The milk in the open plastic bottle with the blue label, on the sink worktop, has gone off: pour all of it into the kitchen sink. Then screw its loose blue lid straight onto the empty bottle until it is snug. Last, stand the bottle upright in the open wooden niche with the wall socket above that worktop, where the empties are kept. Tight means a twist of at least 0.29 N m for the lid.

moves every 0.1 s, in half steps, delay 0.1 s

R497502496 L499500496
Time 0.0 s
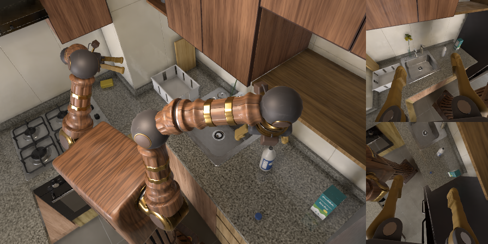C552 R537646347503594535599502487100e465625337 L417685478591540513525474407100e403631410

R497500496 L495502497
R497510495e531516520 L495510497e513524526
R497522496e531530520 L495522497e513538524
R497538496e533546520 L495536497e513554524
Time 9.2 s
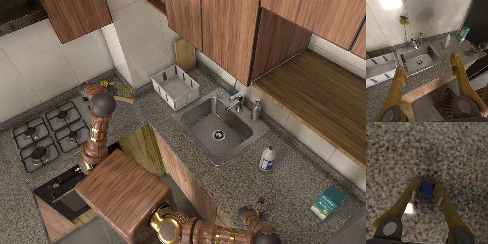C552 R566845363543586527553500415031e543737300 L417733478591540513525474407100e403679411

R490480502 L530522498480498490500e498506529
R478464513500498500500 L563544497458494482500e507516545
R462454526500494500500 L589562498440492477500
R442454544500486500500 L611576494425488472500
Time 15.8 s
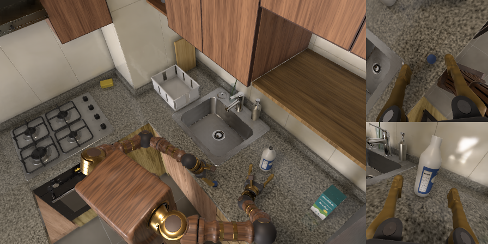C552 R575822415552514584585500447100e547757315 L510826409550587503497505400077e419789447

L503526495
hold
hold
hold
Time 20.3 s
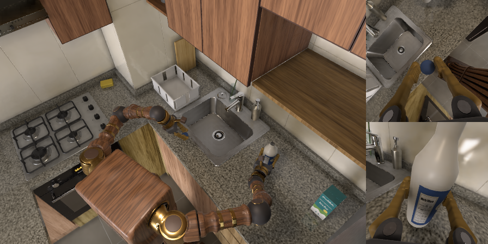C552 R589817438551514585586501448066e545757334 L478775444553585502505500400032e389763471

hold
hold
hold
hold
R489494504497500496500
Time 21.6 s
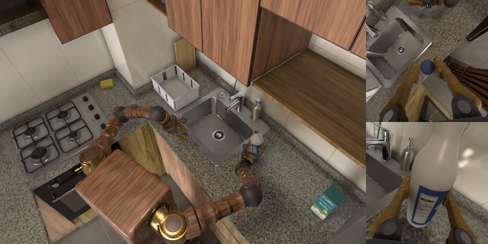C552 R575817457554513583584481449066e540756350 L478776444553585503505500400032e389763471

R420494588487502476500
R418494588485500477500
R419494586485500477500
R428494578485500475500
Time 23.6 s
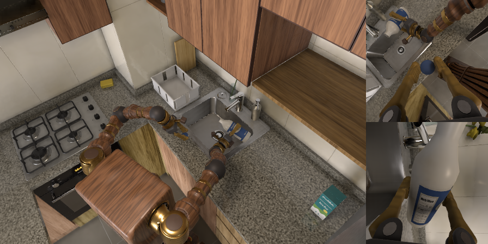C552 R551823486563504578526405484066e508767386 L478776444553585502505500400032e389764471

R494496491482500471500
R496492491482500471500
R496490491482500471500
R496488491482500473500
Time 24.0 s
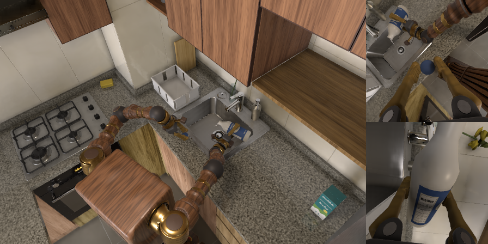C552 R551824486563502577509401495066e506768387 L478776444553585502505500400032e389764471

R494486491484500473500
R494484491484500473500
R496484491482500471500
R496484491482500471500
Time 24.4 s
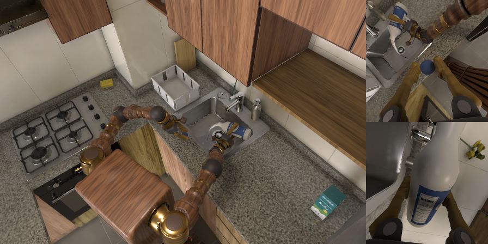C552 R551822486563499577492400505066e505768387 L478776444553585502505500400032e389764471

R496484491482500471500
R494482491481500469500
R494478493479500468500
R494476493479500466500
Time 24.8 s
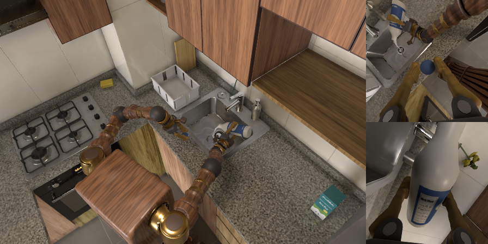C552 R551821486563496578474405517066e504767388 L478776444553585502505500400032e389764471

R496474493479500466500
R496476491479500466500
R496476491479500466500
R494476493479500468500
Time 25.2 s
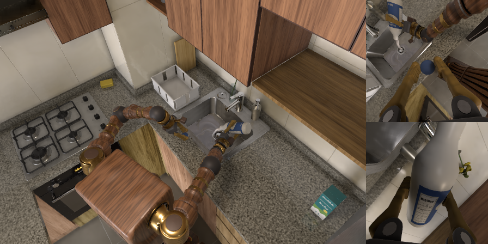C552 R551817486562494578455416529066e503765389 L478776444553585502505500400032e389764471

R494478493482500471500
R494482493487500478500
R496488493491500486500
R496490493
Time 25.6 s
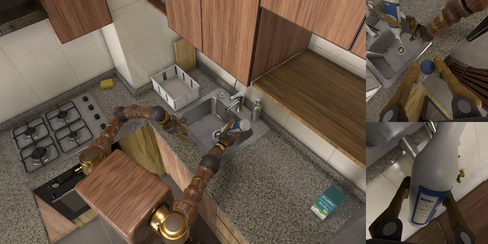C552 R551815486560492579441428537066e502762390 L478776444553585502505500400032e389764471

hold
hold
hold
hold
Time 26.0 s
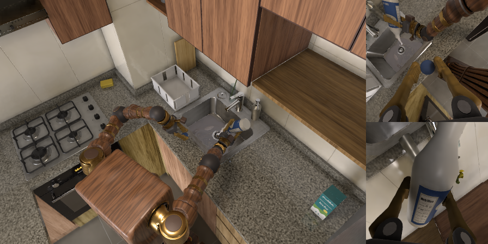C552 R551814486560492579440430538066e502761390 L478776444553585502505500400032e389764471

hold
hold
hold
hold
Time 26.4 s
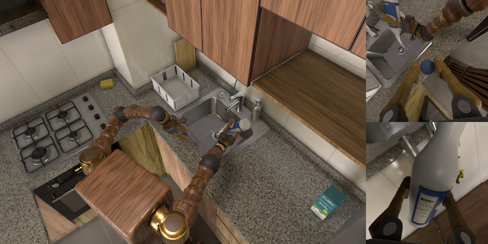C552 R551814486560492579440429538066e502761390 L478776444553585502505500400032e389764471

hold
hold
L499496496
hold
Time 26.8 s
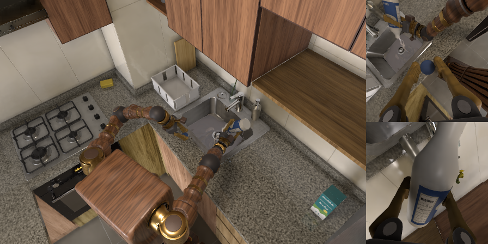C552 R551814486560492579440429538066e502761390 L478776444553585502505500400032e389764471

hold
hold
hold
hold
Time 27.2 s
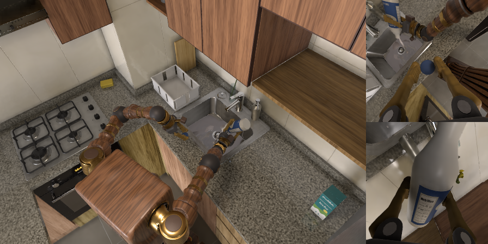C552 R551814486560492579440429538065e502761390 L478775444553585502505500400032e389763471

R496496493505502505500
R496498493511502512500
R496502493518502527500
R498504490524500538500
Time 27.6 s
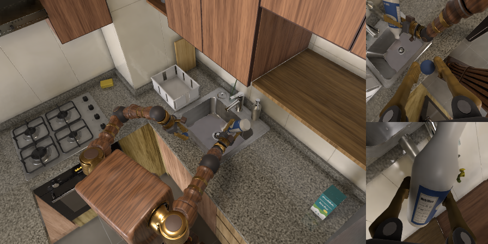C552 R551815486561491579444425536065e502762390 L478775444553585502505500400032e389763471

R498508490530500549500
R496512491536500556500
R492510489539498560500
R487506486537498562500
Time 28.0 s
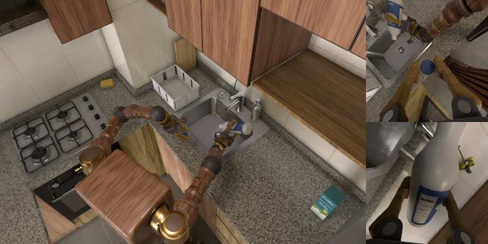C552 R551817486563495577469407520065e504763389 L478775444553585502505500400032e389763471

R480500484537494562500
R474496481535494562500
R469492478535492562500
R467488476535492562500
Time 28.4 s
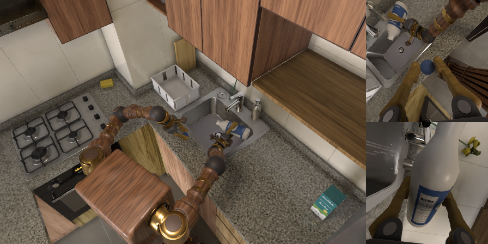C552 R548818484562502579506400498065e508761387 L478775444553585502505500400032e389763471

R465488477535490562500
R465488477535490562500
R460488473533488563500e529504480
R453490469531486563500
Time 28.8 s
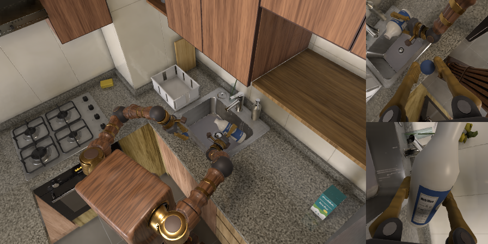C552 R542816481556507583543412479065e515755382 L478775444553585502505500400032e389763471

R437494460527484564500
R423496450525480564500 L497498496
R406498441521476563500
R397500433519470563500 L500498498
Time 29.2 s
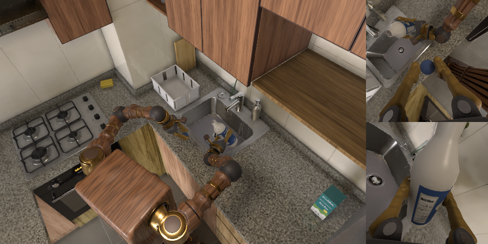C552 R531816474543513589575440472065e523752376 L478775444553585502505500400032e389763471

R390502430517468564500 L506498499
R388502429517468562500 L515498503500498498500
R395502434516472558500 L530498508501498496500
R406500439514474550500 L542498514501498494500
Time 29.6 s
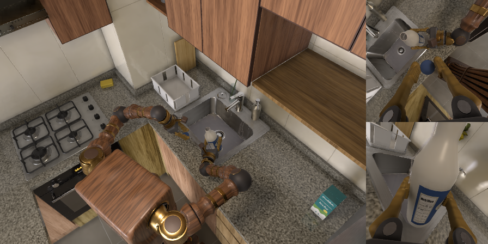C552 R513816462521515596596476483065e532753365 L480775445553585502505500400032e389763471

R430500455512480538500 L551498518501498494500
R450500467507486525500 L553500518501498494500
R472500483505492513500 L544500514501498494500
L528500509
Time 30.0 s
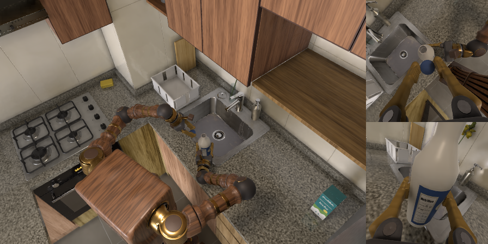C552 R501816455507513599600499493065e536759359 L489776449556583503506500400032e394763470

R493498497500498502500 L513498503
R497498496
Re494498511
hold
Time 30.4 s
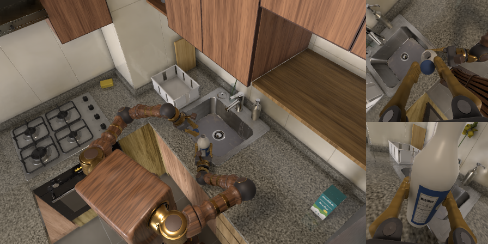C552 R501816455506512599600501494065e536759358 L492776450557582504506500400032e396763469

hold
hold
L503504495500500492500
L509512496501500484500
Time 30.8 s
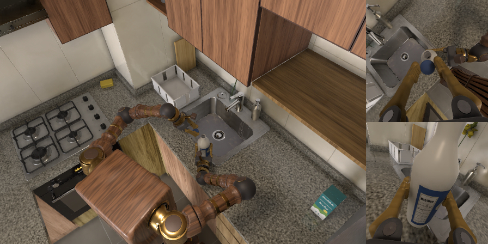C552 R501816455506512599600501494065e536758359 L492776450557582504506500400032e396763469

L516522497502500471500
L520528498503500463500e473570489
L522530496505500462500
L520528496503500465500
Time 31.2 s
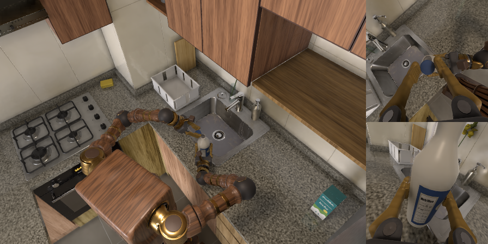C552 R501816455506512599600501494065e536758359 L495780450570571504506500400032e392770469

L516522497503500473500
L512518498502500479500
L512510498502500487500
L514504497
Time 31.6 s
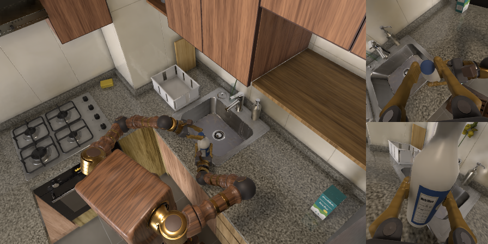C552 R501816455506512599600501494065e536758359 L498784450581559505507500400032e387780467

L514500497500500500500
L514500497501500504500
L509500496500500510500
L509500496498500519500
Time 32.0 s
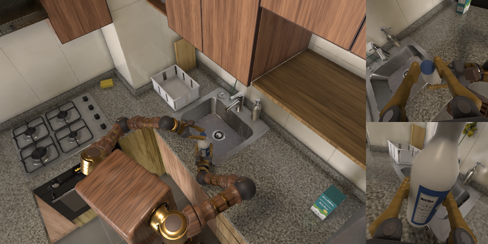C552 R501817455506513599600502493065e536758359 L501785450581559506507501400032e388780466

L507500496497500527500
L507500496498500531500
L505500495499500533500
L505500495499500533500
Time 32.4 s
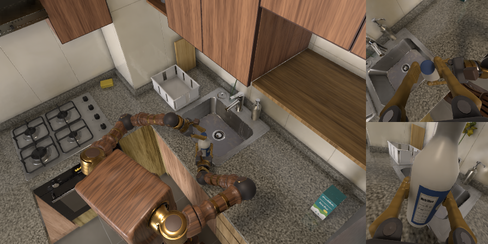C552 R501816455506513599600503493065e536758358 L502785450570571505507500400032e394775467

L503500495498500531500
L503502495498500529500
L499504494498500523500
L497506495499500515500
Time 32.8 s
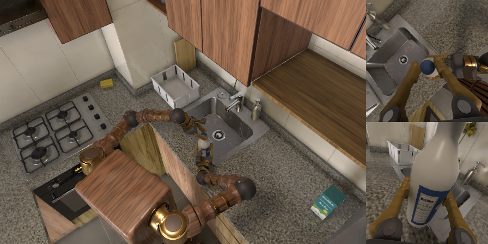C552 R501816455506513599600503493065e536758358 L503786450555583504507501400032e402768466

L495506495500500508500
L497506495499500504500
hold
hold
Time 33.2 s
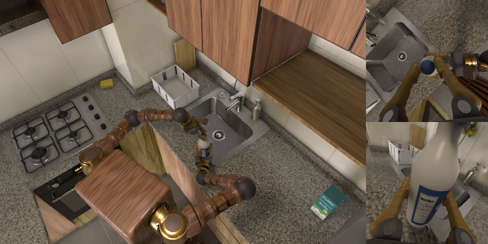C552 R501816455506512599600502494065e536758359 L502787450550586504507501400032e405766465

hold
hold
L497498496498500500510
hold
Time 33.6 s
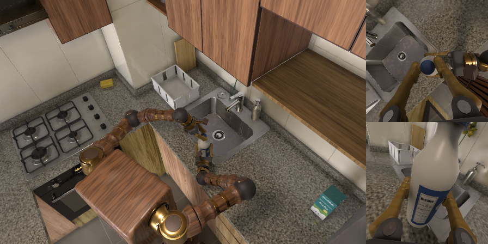C552 R501816455506512599600502494065e536759359 L502788450550586504507501400032e405766465

L497498496498496502517
L497500496497488505500e524508487
L497502496490466512500
L495506497482438524500
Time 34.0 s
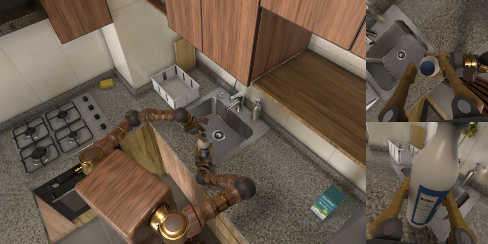C552 R501816455506512599600501494065e536758359 L502788450548587505511499401050e406766465

L493508497474412534500
L491508496471396539500e580460459
L491510494470390541500e575442458
L489508494470388541500e569422459
